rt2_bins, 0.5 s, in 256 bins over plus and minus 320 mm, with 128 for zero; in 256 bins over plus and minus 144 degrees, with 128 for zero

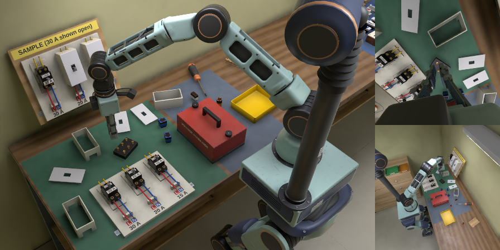R 509 366 910, 0 0 -100, 95 -30 0, 13. Base. Camera -398 763 1920, 55 -44 -71, -62 -79 1

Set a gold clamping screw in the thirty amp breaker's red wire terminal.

0 126 129 116 128 128 135 231 128 128 128
